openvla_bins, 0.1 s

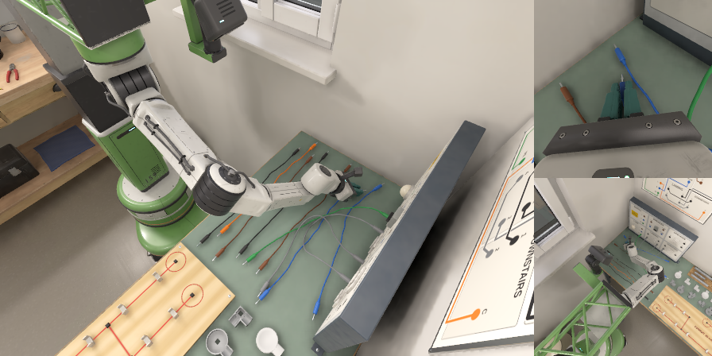R 322 45 958, 75 20 63, 27 78 -56, 11. Base. Camera 1691, -2 -58 -81

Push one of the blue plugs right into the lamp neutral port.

128 128 128 128 128 128 0 128 128 128
